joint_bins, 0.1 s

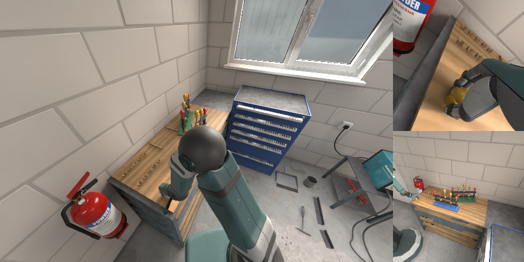R joints -45 31 138 -26 0, 349 313 29, 0 0 -100, 71 71 0, 19, tips 15 25 124, 24 61 125, 6 59 126. Torso joints 651. Base. Head -3 41. Camera 25 168 781, 76 -4 -65, -6 -100 0

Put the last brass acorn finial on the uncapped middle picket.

128 128 128 128 128 47 128 128 128 128 127 128 128 128 128 128 128 128 128 128 128
